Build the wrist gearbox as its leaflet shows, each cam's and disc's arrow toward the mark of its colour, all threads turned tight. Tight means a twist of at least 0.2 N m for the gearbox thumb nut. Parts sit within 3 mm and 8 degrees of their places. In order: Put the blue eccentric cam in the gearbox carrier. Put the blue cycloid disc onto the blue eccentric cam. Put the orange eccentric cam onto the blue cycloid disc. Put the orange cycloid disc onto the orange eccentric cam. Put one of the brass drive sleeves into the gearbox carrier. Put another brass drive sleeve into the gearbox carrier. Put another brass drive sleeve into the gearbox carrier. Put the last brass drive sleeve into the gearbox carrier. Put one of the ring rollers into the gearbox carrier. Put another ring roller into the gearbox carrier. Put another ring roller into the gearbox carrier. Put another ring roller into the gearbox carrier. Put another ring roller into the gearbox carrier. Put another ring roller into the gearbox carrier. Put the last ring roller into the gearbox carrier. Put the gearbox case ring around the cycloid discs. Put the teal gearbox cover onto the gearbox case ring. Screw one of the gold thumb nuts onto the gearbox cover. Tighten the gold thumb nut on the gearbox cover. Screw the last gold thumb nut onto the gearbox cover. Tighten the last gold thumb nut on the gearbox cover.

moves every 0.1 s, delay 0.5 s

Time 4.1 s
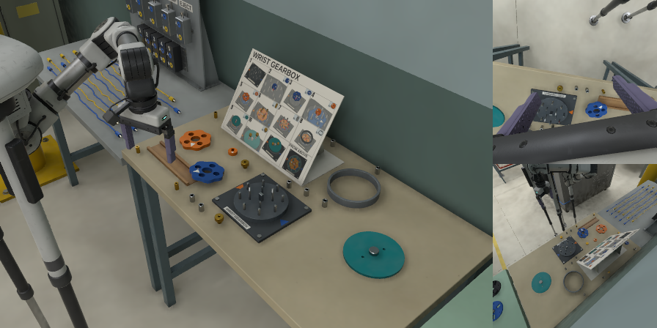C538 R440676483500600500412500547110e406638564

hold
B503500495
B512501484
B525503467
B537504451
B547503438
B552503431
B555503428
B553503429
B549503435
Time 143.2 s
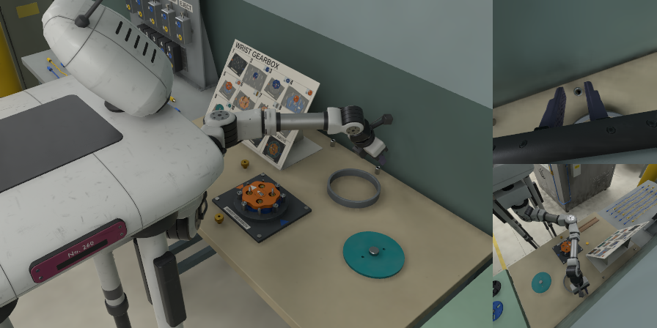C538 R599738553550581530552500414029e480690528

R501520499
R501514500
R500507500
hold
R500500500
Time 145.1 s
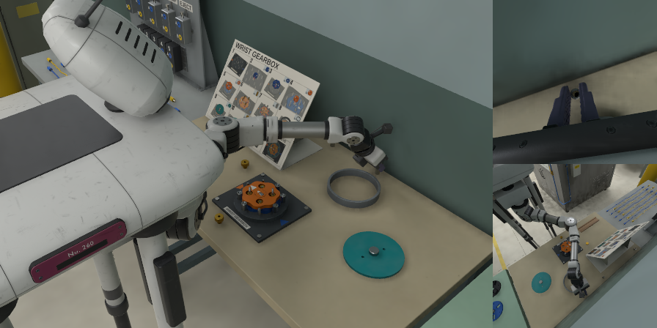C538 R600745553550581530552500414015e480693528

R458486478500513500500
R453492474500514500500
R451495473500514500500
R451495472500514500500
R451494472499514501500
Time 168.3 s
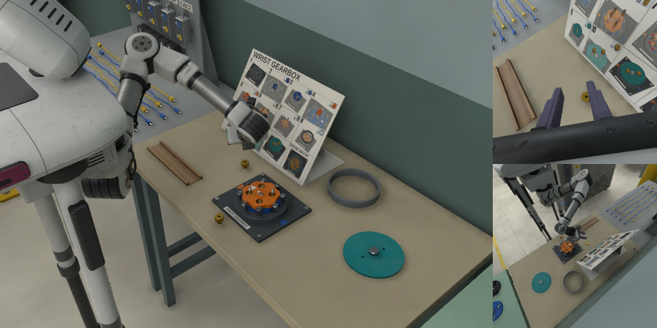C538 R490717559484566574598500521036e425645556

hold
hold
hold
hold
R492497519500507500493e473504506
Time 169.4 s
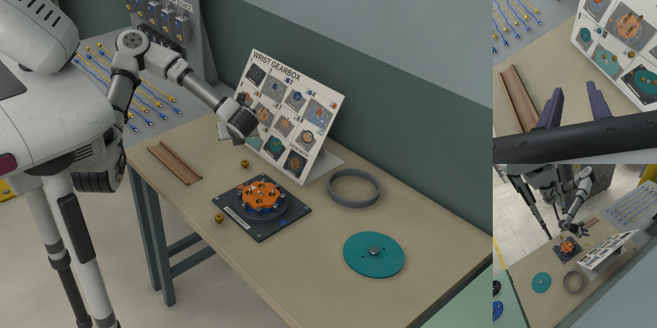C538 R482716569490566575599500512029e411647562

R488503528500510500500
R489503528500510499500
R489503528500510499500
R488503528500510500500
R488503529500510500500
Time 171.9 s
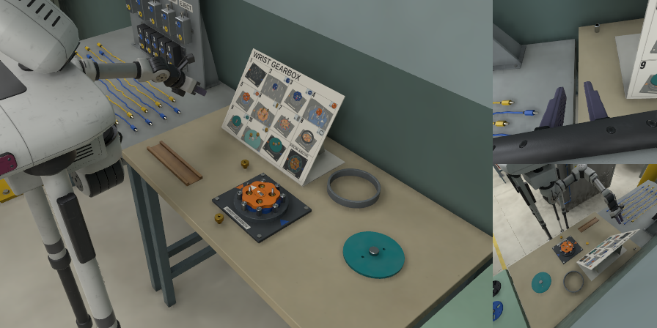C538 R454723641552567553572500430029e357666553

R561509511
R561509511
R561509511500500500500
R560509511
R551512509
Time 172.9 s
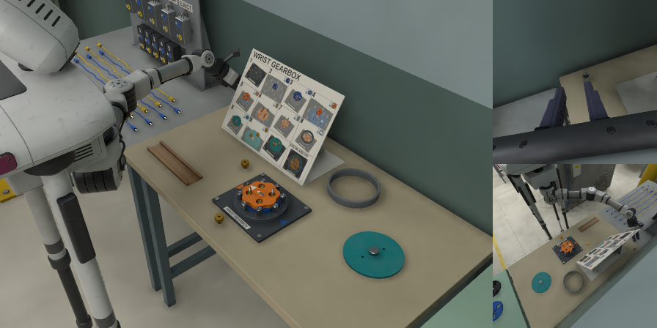C538 R502733664564567538551499414029e412689570

hold
R501510498
R500519496
R500522496
R500515499
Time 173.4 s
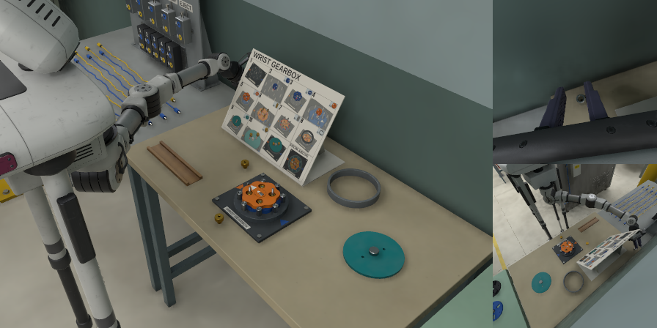C538 R509737665564567538552500414029e419691569

R500507500
R500503500
hold
R500500500500500500471
hold
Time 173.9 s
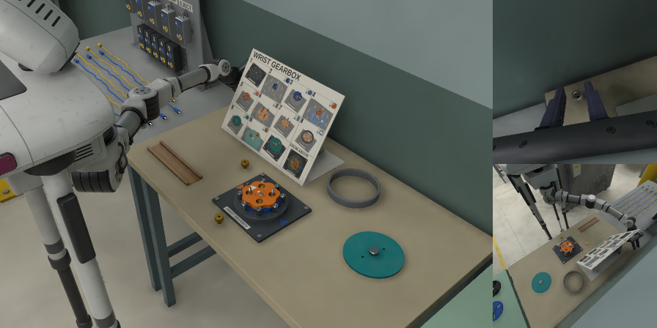C538 R509743664564567538552500414029e419694569

hold
hold
hold
hold
hold
hold
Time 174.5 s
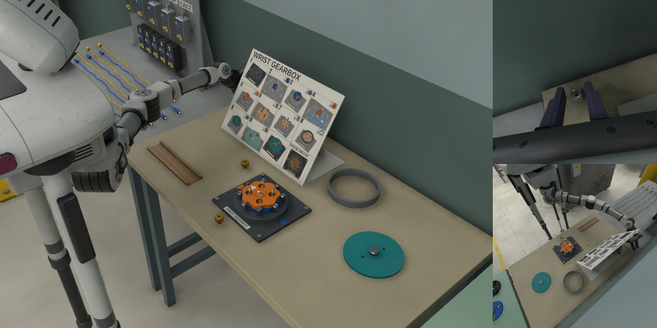C538 R509745664564567538552500414026e419695569

R500494500
R500486500
R500476500
R496472499500501500500
R481474499500504500500
R463483499500507500500
R449491500500510500500
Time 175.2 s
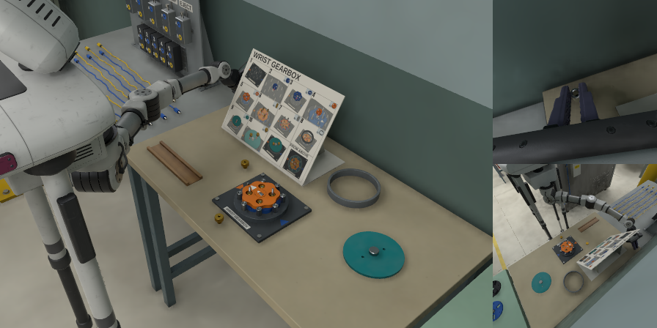C538 R509742664564567538552500414014e418693569

R444497499500511500500
R442500498500511500500
R441501497500511500500
R441500496500511500500
R443499492500511500500
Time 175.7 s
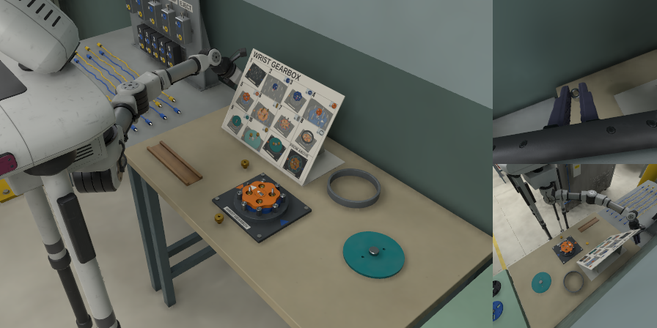C538 R497732664566567533545500410014e406689570

R450499480500511500500
R460498467500511500500
R478497454500511500500
R495496446499511500500
R509497443499511500500
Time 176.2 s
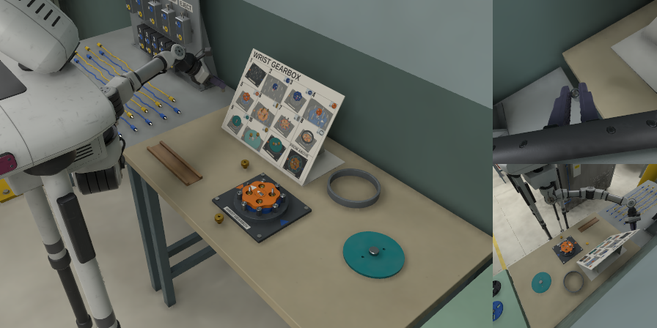C538 R468732662571567521527500404014e387693568

R516497443499512500500
R519497444499512500500
R519496444499511500500e485498492
R519496444500511500500
R519496444500511500500
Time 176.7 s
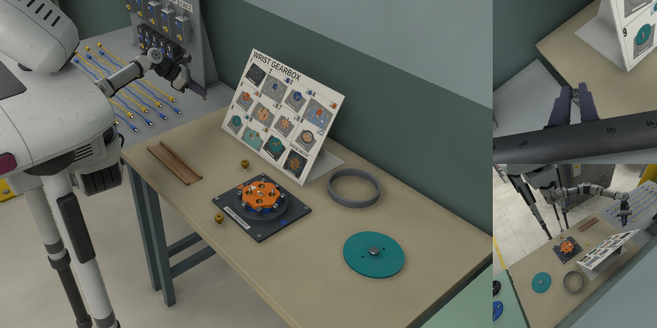C538 R459730640574567508510501400014e365695560

R519496445499511500500
R519496445499511500500
R519496444500511500500
R518496444500511500500
R518496445500511500500
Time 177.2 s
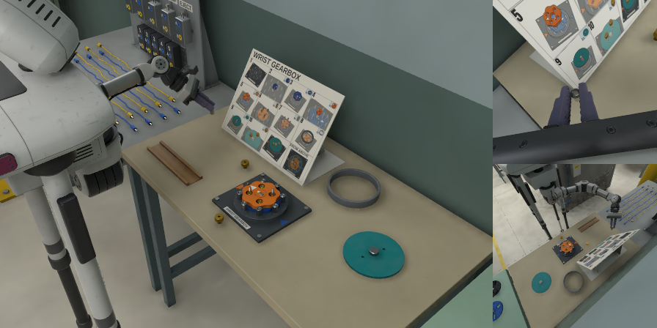C538 R468728612574567494491501400014e357695555

R518496446499511500500
R519496445499511500500
R518496445500511500500
R518496445500511500500
R518496446500511500500
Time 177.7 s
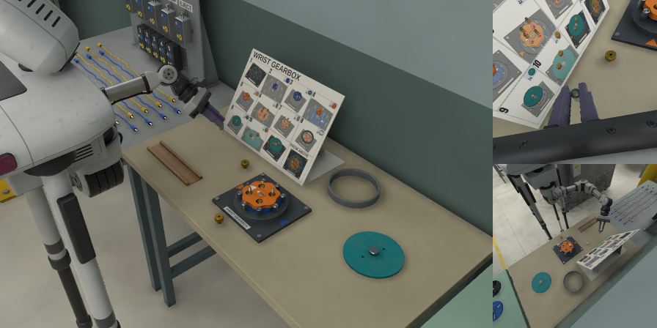C538 R478725585571567480473501404014e356694554

R518496445499511500500
R518496445500510500500
R518496446500510500500
R518497448500510500500e525491512
R514502457499507500500e521493510
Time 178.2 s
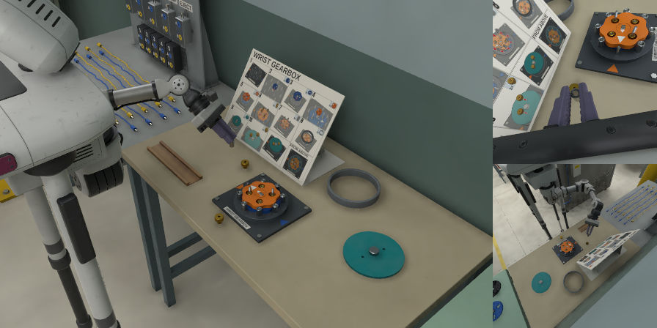C538 R488723554566567466453500412014e360693557

R510507469
R505507484
R502501495
hold
hold
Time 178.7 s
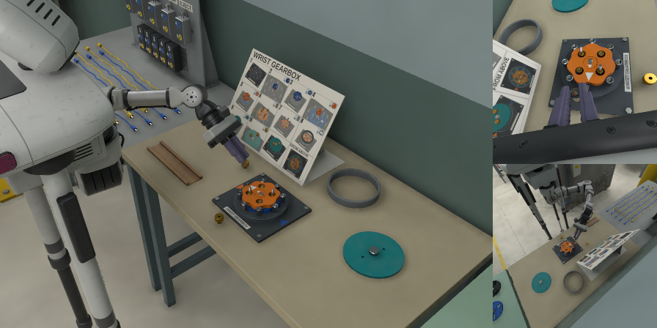C538 R496722531560567456441500419014e371689563

hold
R500511500
R500521500
R500521500
R500514500
R499509500
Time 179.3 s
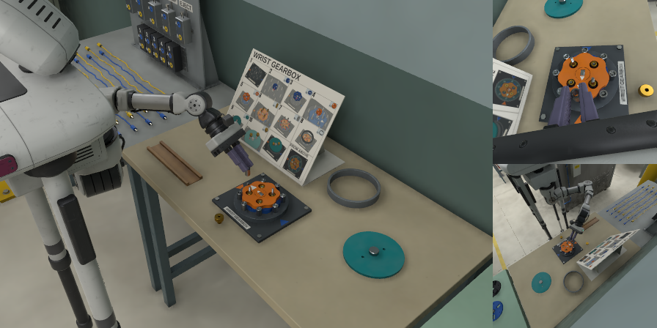C538 R498723527560567456441500419014e372689564

R500509500
R500510501
R500511500
R500508500
R500503500
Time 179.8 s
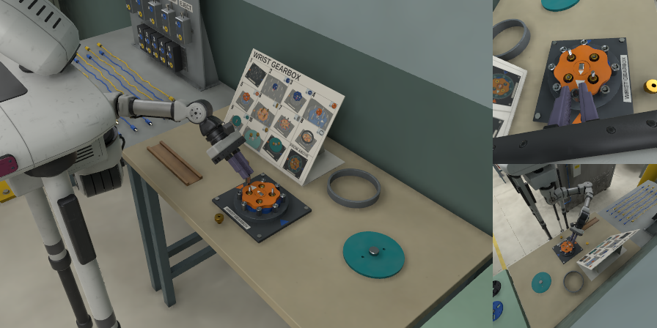C538 R498731527560567456441500419014e372693563

hold
hold
R500500500500500500510
R500500500500500500508
hold
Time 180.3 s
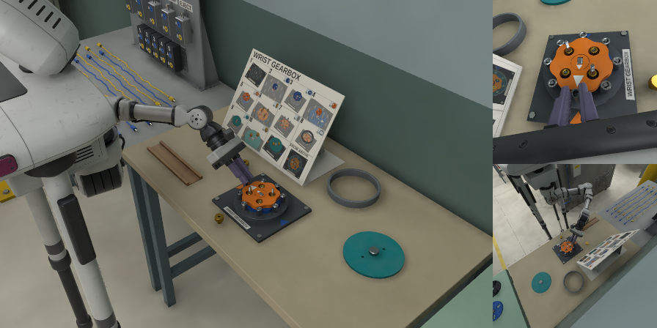C538 R497735527560567456441500419014e372695563

hold
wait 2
R500495500
R500485500
R507479500503502503500
R521477498507505508500
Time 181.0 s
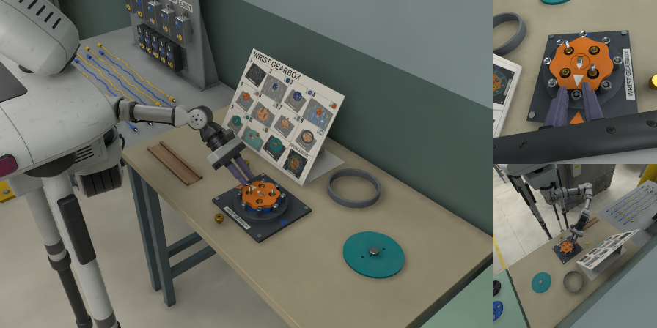C538 R497735527560567456441500419022e372695563

R537483497510508512500
R547491496511509514500
R551500496512509514500
R552504495513508513500
R552508495514508512500
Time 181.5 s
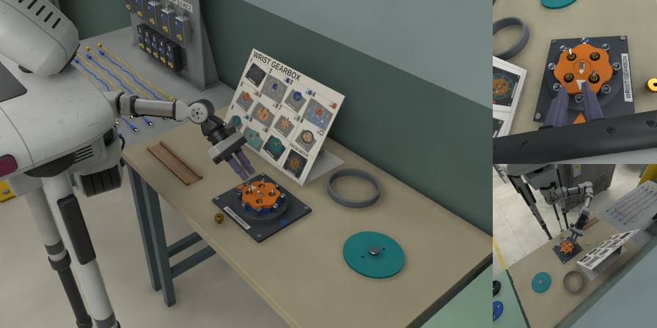C538 R501728527555571457438500421022e379687566

R551510496514508512500
R551512497515509512500
R551513497515509511500
R551515496516509511500
R550517497516508511500
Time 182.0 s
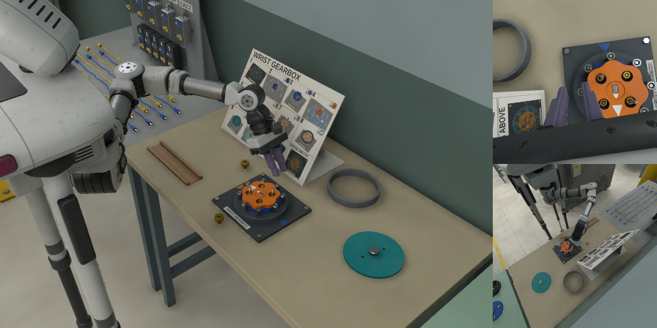C538 R528728525527591469426500433022e420670568

R544519497514507509500
R532521499511506506500
R518519500507504503500
R507511502
hold
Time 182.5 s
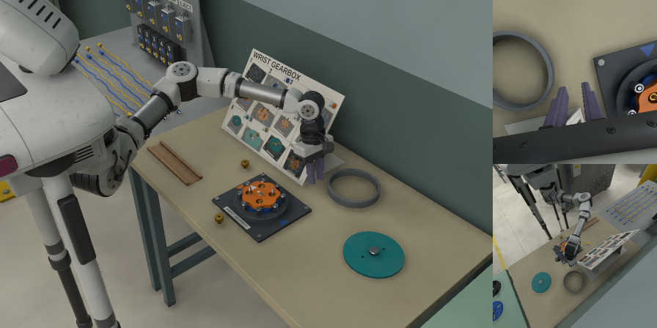C538 R551734523506599489417499444022e459667551

R500501501
hold
hold
hold
R499507501
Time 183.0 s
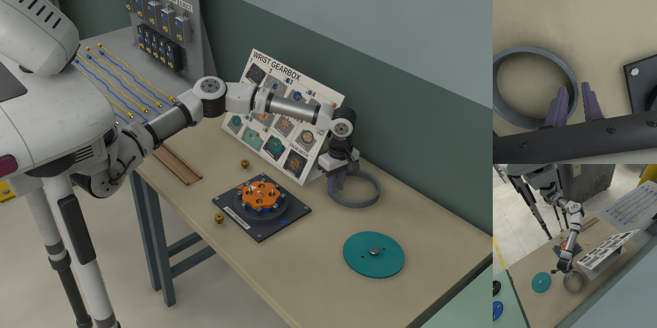C538 R560741522500600499414500449022e472671540

R499514501
R499520501
R500519500
R500512500
R500505500
hold
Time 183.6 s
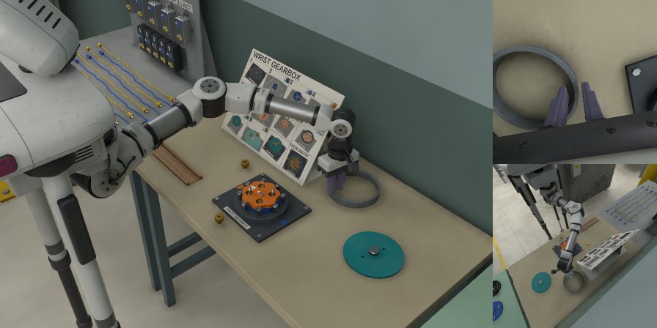C538 R560744523500600500414500449022e472672541

R499500500500500500478
hold
hold
hold
hold
hold
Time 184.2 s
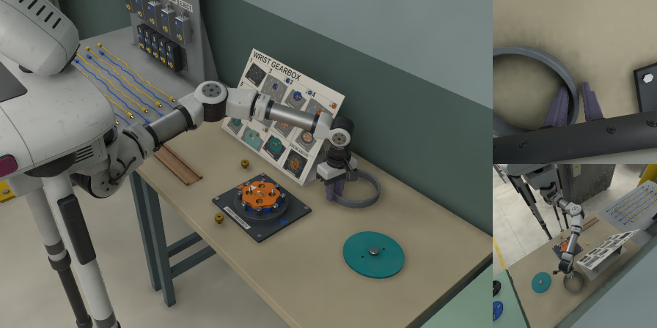C538 R560749523500600499414500449022e472675541

hold
hold
R500494500
R500486500
R501476500
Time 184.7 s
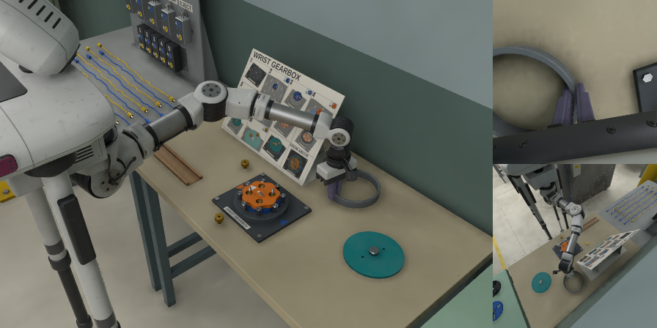C538 R560749523500600499414500449007e472675541

R499468498501499499500
R494460492501496499500
R488458483501492500500
R478467470500490500500
R470481459500489500500
R463492455500489500500
R460495455500489500500
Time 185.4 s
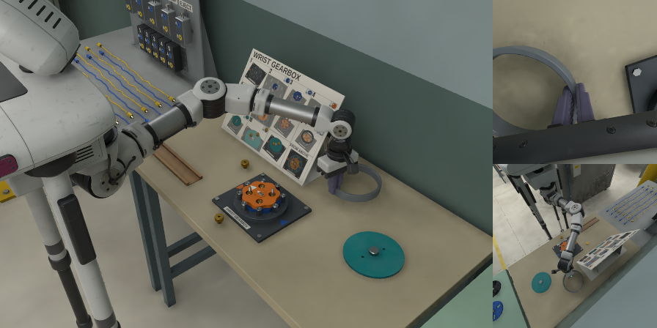C538 R559739522500600500415500448007e470668541

R454497462500489500500e484491512
R449497470500489500500e479495517
R444497483500489500500e473502523
R441498494500489501500e467504525
R440498505500489501500e460499525
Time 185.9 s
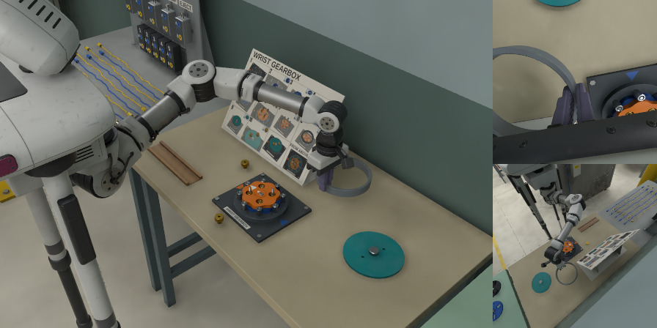C538 R546727505500600500426500433007e463657544

R441499511500489500500e454494523
R444504513500490500500e455503523
R451511512500492500500e461517522
R469519508500495501500e478520515
R488523504
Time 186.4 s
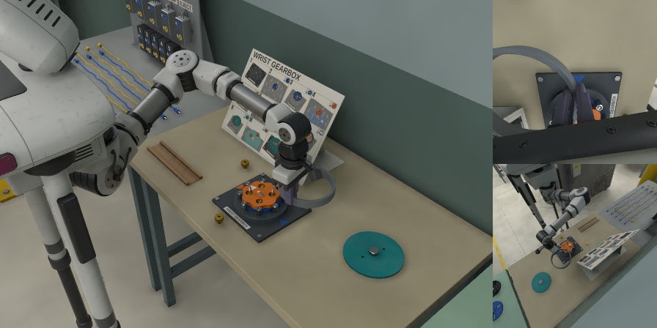C538 R520726494500600500440500420007e449656554

R498516500
hold
R500500500
R501499501501500499500
hold
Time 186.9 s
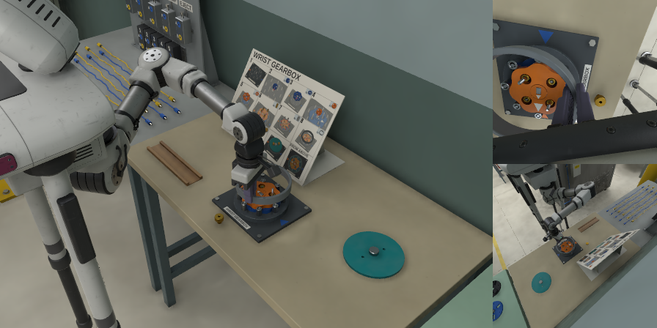C538 R497731499500600499452499413007e433661563

R500499500
R500501500
R500503500
R500506500
R500507499
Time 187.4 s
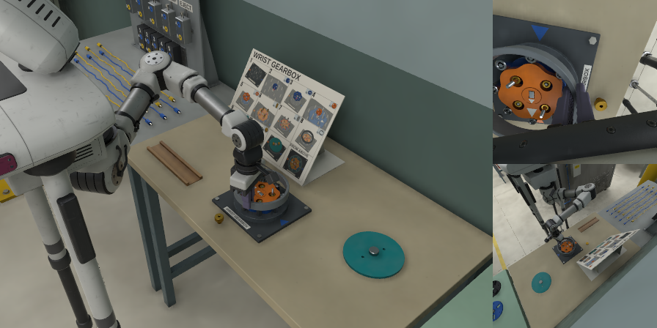C538 R497734499500600500452500413007e434662563

R500510500
R500513500
R500514500
R500510500
R500505500
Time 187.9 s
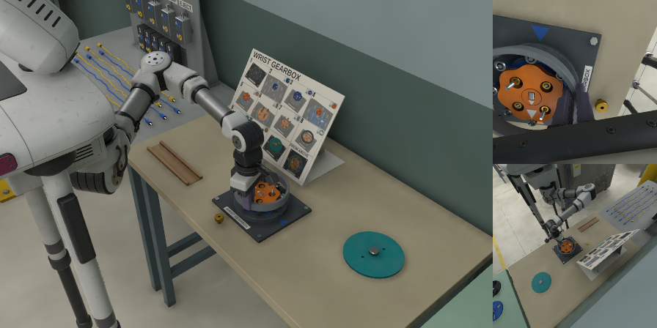C538 R497736499500600500451500413007e434663563

hold
hold
hold
R500501500500500501510
R500501500500500501507
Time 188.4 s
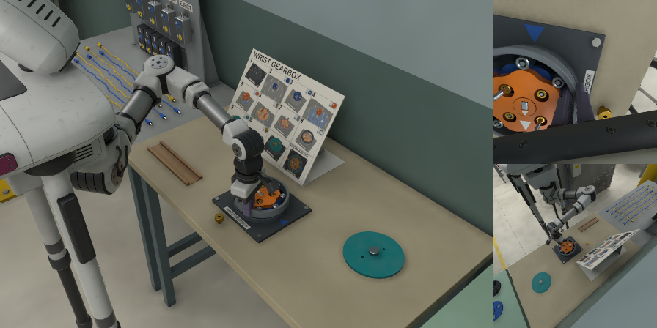C538 R497742499500600500451500413007e435666563

hold
hold
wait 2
R500497501500500500500
R500491501
R500481500
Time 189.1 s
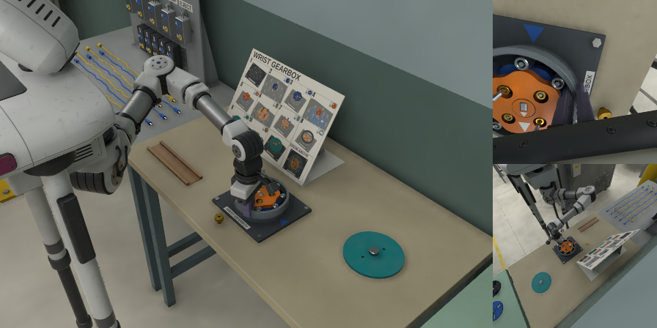C538 R497742499500600500451500413014e435666563

R500472500
R506471497500496500500
R519477493500490500500
R532486487500484500526
R540496484500481500500
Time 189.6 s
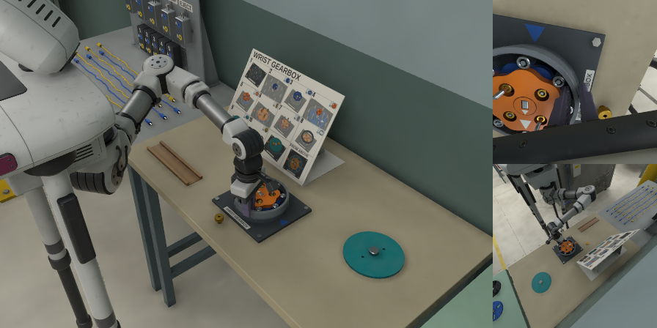C538 R497738499500600500452500413014e435664563

R543502483500481500500
R544505483500481500500
R544505483500480499500
R544505482500480499500
R544505483500480499500
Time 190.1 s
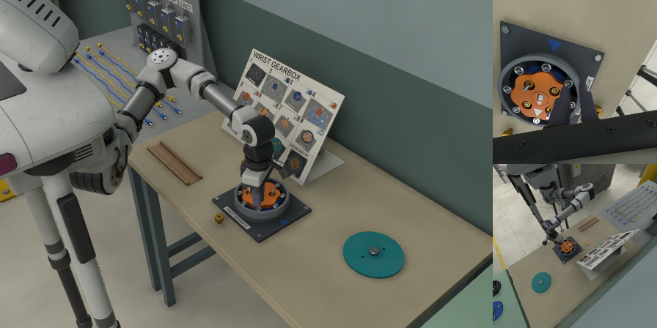C538 R508729495500600500469500405014e444659558

R544505483500481499500
R544505483500481499500
R544505483500481500500
R544505483500480500500
R544506483500480499500
